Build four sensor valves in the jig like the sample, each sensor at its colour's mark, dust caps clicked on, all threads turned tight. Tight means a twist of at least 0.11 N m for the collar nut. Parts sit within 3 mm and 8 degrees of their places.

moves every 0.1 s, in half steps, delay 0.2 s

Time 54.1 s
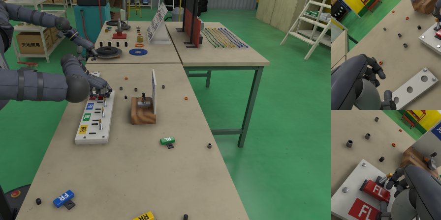C532 R426648514504600504599495512019t517523608i517569608m506544565r490542557l478541551e428595434 L399627572506600500400506501014t518474606i518433608m506456574r490460566l479461559e294565578

R500458500m500499505l501500502
R500476500m500499504r500500502l501500502
Rr500500502
Rr500500502l500500502
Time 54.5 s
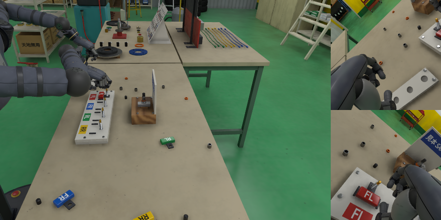C532 R426638514505600504599495512019t517523607i517570608m506544572r490540562l478539556e430591434 L399627572506600500400506501014t518474606i518433608m506456574r490460566l479461559e294565578

Rr500500502l500500502
Rr500500502
Rt500498504i499504506
Rt501489513i498514515
Rt501476517i498527516
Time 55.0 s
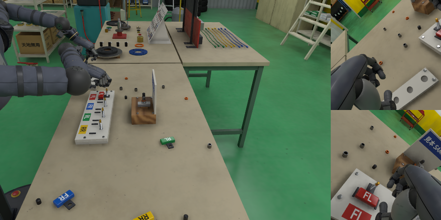C532 R426637514504600504599495512019t517523608i517571609m506543574r490540565l478539559e430590434 L399627572506600500400506501014t518474606i518433608m506456574r490460566l479461559e294565578

Rt499470512i500529509m500500501
R500500500t500476503r500500501
Rt498487499i501508499
hold
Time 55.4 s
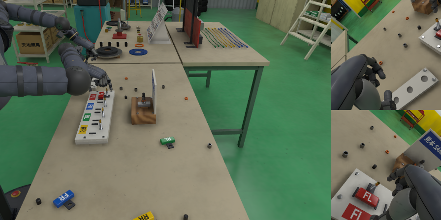C532 R426637514504600504599495512061t517496625i515602625m506543574r490540565l478539559e430590434 L399627572506600500400506501014t518474606i518433608m506456574r490460566l479461559e294565578

hold
R501488494497500498500e503482502
R502472485495500497500e509464496
R505452473e517448484
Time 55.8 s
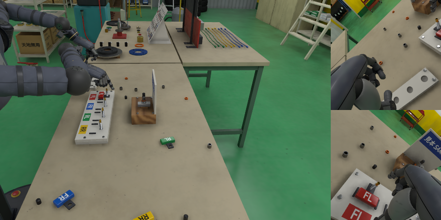C532 R426637514504600503599495512071t516488623i515606624m506543575r490540566l478539559e430590434 L399627572506600500400506501014t518474606i518433608m506456574r490460566l479461559e294565578

R508436460498500499500e523434470
R510424445e526416457 Le500502500
R512418435e524410445
R513420428e519400434
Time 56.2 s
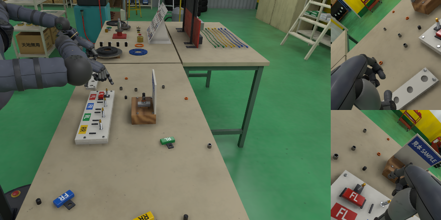C532 R427626507506600501599494512071t516488623i515606624m506543575r490540566l478539559e433580431 L399627572506600500400506501014t518474606i518433608m506456574r490460566l479461559e294565578

R513424421e510392426
R514432415e501390414
R515440411e499420406
R517446407
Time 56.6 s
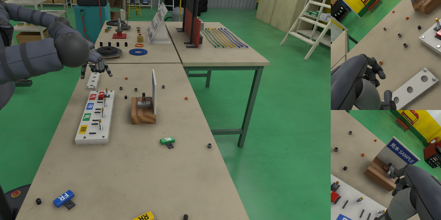C532 R430610491507600501599493512071t516488623i515606624m506543575r490540566l478539559e437559417 L399627572506600500400506501014t518474606i518433608m506456574r490460566l479461559e294565578

R517452403
R519462399
R519468397
R519476397
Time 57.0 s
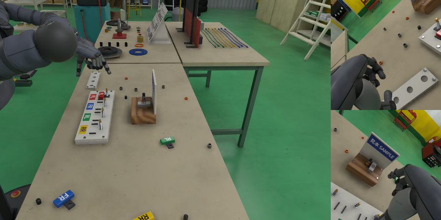C532 R433599471506600501599494512071t516488623i515606624m506543575r490540566l478539559e437547396 L399627572506600500400506501014t518474606i518433608m506456574r490460566l479461559e294565578

R520482395
R520488395
R518492394
R518496394
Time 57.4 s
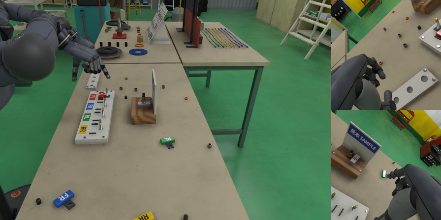C532 R438594449506600501599494512071t516488623i515606624m506543575r490540566l478539559e433547370 L399627572506600500400506501014t518474606i518433608m506456574r490460566l479461559e294565578

R519498392
R518500394
R518500394
R518500394
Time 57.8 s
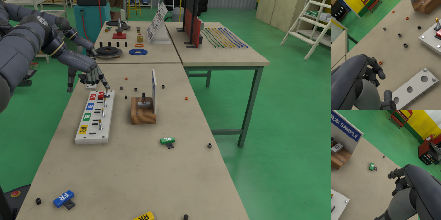C532 R442593426506600501599494512071t516488623i515606624m506543575r490540566l478539559e421555345 L399627572506600500400506501014t518474606i518433608m506456574r490460566l479461559e294565578

R519500392
R519502392
R520504395
R520506395
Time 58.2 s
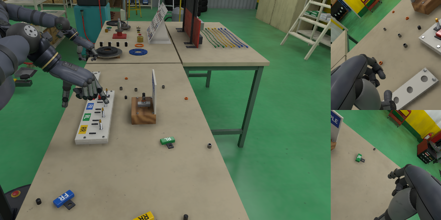C532 R445593403506600501599494513071t516488623i515606624m506543575r490540566l478539559e401565325 L399627572506600500400506501014t518474606i518433608m506456574r490460566l479461559e294565578

R519508397
R517510403
R514510415
R510508438
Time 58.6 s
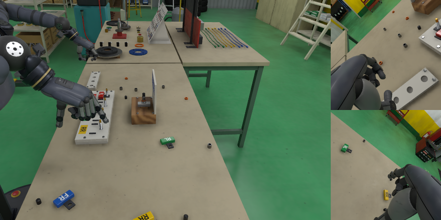C532 R450595378506600501599494512071t516488623i515606624m506543575r490540566l478539559e375574314 L399626572506600500400506501014t518474606i518433608m506456574r490460566l479461559e294565578

R508504460
R504502482
hold
hold
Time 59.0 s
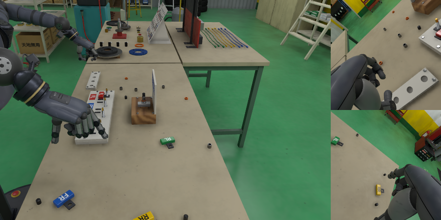C532 R451596369506600501599494512071t516488623i515606624m506543575r490540566l478539559e369576313 L399626572506600500400506501014t518474606i518433608m506456574r490460566l479461559e294565578

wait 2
R498500503503500502500
R495504511507500504500
R493508519513502506500
R489510526520502510500
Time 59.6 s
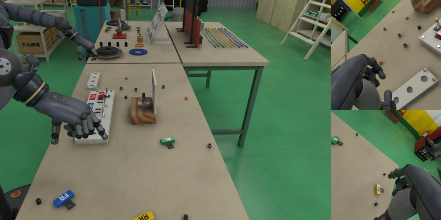C532 R451597369505600502599494512071t516488623i515606624m506543575r490540566l478539559e368576313 L399627572506600500400506501014t518474606i518433608m506456574r490460566l479461559e294565578

R486512531525504513500
R483512539530506516500
R479510546537506520500
R475508553542508523500
